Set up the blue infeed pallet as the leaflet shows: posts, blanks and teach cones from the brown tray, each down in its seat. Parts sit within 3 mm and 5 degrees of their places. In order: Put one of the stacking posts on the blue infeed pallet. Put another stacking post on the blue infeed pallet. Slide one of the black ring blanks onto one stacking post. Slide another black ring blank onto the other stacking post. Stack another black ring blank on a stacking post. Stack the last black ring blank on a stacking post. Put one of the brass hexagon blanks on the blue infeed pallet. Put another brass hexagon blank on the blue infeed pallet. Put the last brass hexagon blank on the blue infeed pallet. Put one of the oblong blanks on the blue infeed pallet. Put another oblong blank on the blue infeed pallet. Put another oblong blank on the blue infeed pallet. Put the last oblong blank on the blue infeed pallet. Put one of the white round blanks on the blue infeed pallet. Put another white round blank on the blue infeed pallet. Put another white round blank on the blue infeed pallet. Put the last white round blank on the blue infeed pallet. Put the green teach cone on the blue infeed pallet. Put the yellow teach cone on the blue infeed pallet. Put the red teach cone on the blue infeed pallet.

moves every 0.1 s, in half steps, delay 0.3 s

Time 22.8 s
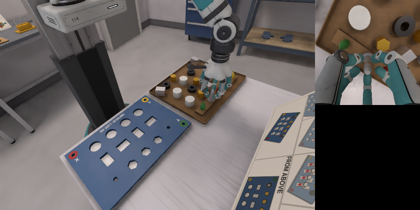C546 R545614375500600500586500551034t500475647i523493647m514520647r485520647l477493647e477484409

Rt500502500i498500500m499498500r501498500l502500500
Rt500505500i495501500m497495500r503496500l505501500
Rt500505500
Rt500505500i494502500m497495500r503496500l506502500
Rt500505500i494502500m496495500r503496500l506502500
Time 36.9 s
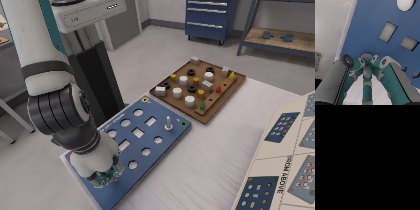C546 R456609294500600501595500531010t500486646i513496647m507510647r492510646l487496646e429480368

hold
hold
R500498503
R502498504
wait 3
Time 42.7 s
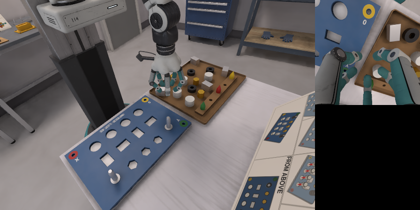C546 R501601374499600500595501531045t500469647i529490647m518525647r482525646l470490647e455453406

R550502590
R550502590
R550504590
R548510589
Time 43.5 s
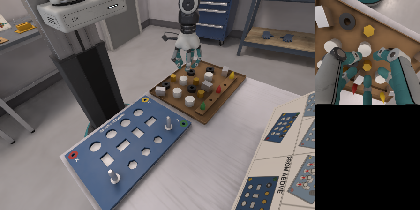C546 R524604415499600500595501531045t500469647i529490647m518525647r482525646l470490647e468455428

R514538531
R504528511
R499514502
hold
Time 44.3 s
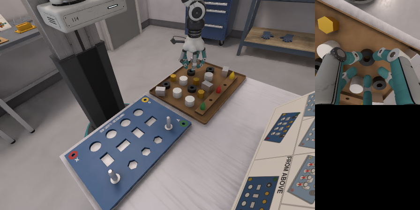C546 R532615430500600500595500531045t500469647i529490647m518525647r482525646l470490647e477466437

R497498498
hold
R496498499
R496498499
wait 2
R497508500
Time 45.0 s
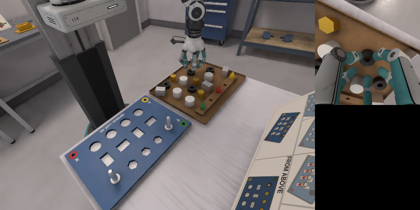C546 R532615430500600500595500531045t500469647i529490647m518525647r482525646l470490647e477466437

R497520500
R497530500
R498534499
R498530499
R497522500
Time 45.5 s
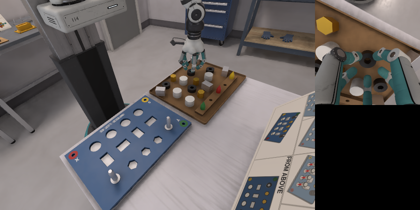C546 R532617430500600500595500531045t500469647i529490647m518525647r482525646l470490647e478468436

R497510500
R497502500
hold
hold
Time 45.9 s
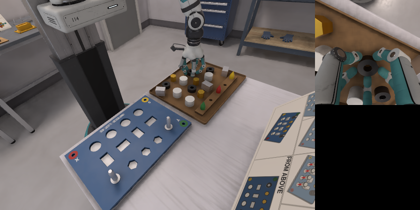C546 R532624430500600500595500531045t500469647i529490647m518525647r482525646l470490647e481473436

Rt500504500i496501500m498497500r502497500l504501500
Rt500505500i494502500m497496500r503496500l505502500
Rt500505500l505502500
Rt500505500i494502500m497496500r503496500l506502500
Rt500502499i497501498m499499499r501498499l502500499
Rt500510495i484505492m491488493r509487493l515504493
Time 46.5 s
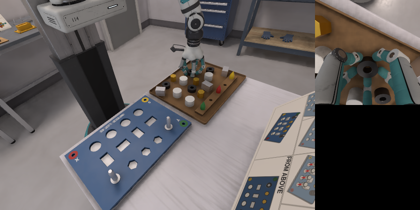C546 R532625430500600500595500531041t500472647i527491647m517523647r483523647l473491647e481474436

Rt500519489i472509483m484477484r517477484l526508484
Rt500526485i465511476m479471477r521471476l534511476
R497490500t500524486r521472477l533511477
R498476499r521473478l532511478
R495454494
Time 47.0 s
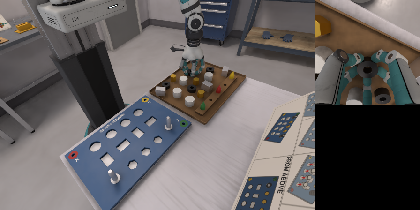C546 R532625430500600500595500531036t500475646i525492647m515521646r484521646l476492647e481474436

R490434483m479473478
R483426462
R474428438
R466440419500500500500
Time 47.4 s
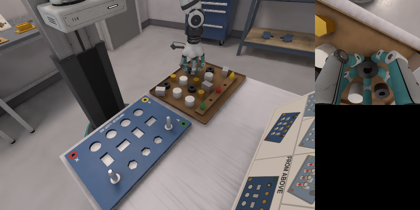C546 R532620429500600500595500531035t500475646i524493647m516521646r485521646l477492646e479470436

R461456408
R460468403
R459478402
R458486399
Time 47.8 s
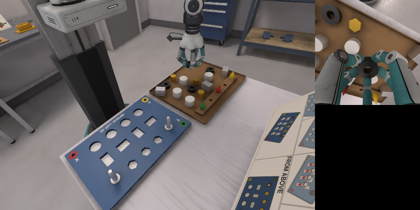C546 R527605416500600500595500531035t500475646i524493647m516521646r485521646l477493646e470458430

R458492399
R458494399
R458498399
R458498399
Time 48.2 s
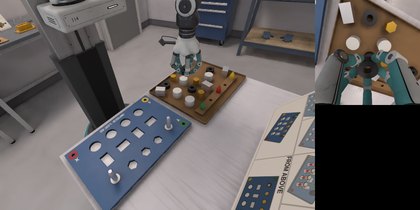C546 R519600394500600501595500531035t500475646i524493647m516521646r485521646l477493646e463455418

R458498399i465509476r522474479l531511479
R457498400
R458500399
R461502406
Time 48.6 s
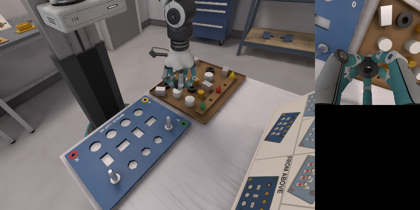C546 R510600371500600501595500531035t500475646i524493647m516521646r485521646l477493646e458456407

R466506419
R476512442
R486520469
R494516488
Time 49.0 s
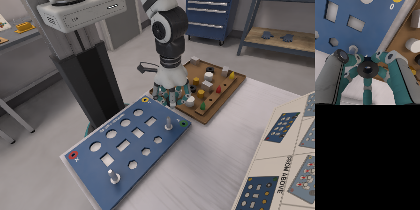C546 R501600349500600501595500531035t500475646i524492647m516520646r485521646l477493646e453460396

R498508499
R499500502498500499500
hold
hold
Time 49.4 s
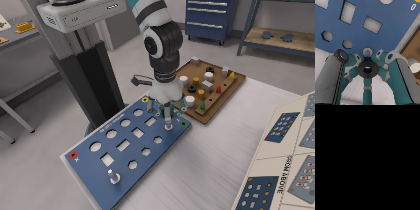C546 R498604341500600500595500531035t500475646i524492647m516520646r485521646l477493646e452465391

Ri465510476m478473478l531509479
hold
hold
R499498502
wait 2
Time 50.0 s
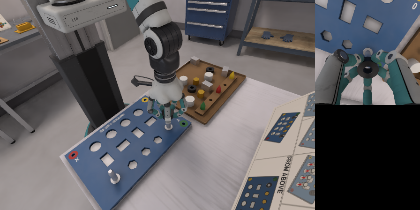C546 R498604341500600500595500531035t500475646i524492647m516520646r485521646l477493646e452465391

hold
R497502500
R497508500
R497510500
R498508499
R498508499
R497514500
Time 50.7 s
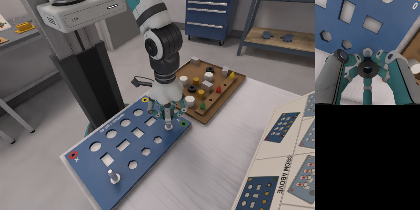C546 R498605341500600500595500531035t500475646i524492647m516520646r485521646l477493646e452465390

R497526500
R497540500
R497548500
R499544502
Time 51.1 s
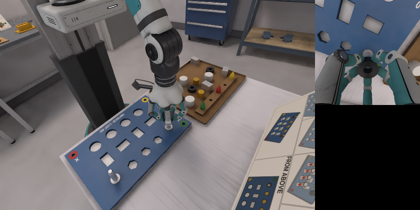C546 R498608341500600500595500531035t500475646i524492647m516520646r485521646l477493646e453467389

R499530502
R497516500
hold
R497500500
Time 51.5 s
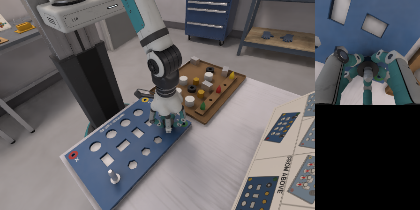C546 R498618341500600500595500531035t500475646i524492647m516520646r485521646l477493646e456474387

Rm477474478r522475479l531510480
hold
Rt500518490i472508483m482479484r518480485l524508486
Rt500506497i490503496m494492496r507493496l509503496
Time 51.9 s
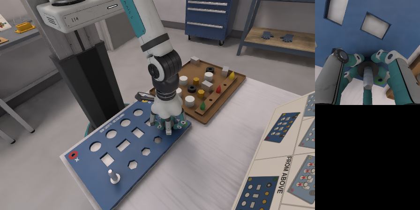C546 R498620341500600500595500531035t500475646i524493647m515521646r485521646l477493646e456476386

Rt500499500i500500501m500499500r500500501l500499500
Ri501500500m501500500r500501500
Rt500499500m500501500l500500499
Ri500500499r500500499l500500499
Rt500498499i502499499m501502499r499502499l498500499
Rt500497499
Ri502499500r499502500l498499500
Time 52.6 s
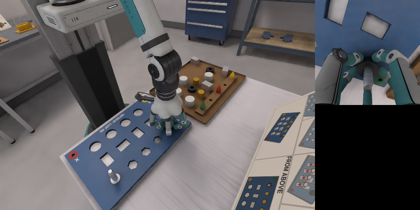C546 R498620341500600500595500531039t500473646i527492647m517523647r484523646l475492646e456476386

Rt500499500r499501500l498499500
R500496500t500500501i501499500m500501501l498499501
R500484500t500499501r499500501
R497470500
R496452502
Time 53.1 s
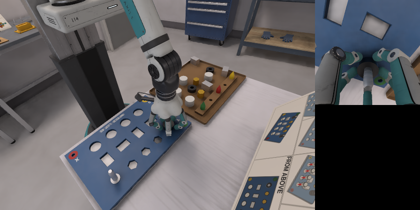C546 R498620341500600500595500531044t500470645i529491647m518524646r483525646l472491646e456476386

R499438502l499500500
R501438506500502500500
R508450513500504500500
R522464534500508500500
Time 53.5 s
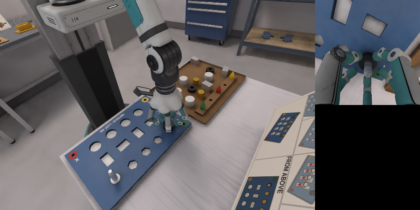C546 R498613341501600500595500531045t500469646i529490646m518525647r482525647l471491646e455472388

R535476556502514501500
R545484574502520501500
R552490584500522500500
R555492586500522500500
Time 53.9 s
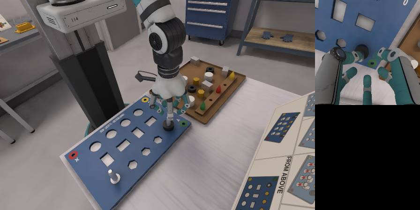C546 R502603346501600499597500526045t500469646i529490646m518525647r482525647l470491646e453463393

R554496585501522498500
R554498585501522498500
R554498585501524498500
R554498585501524498500
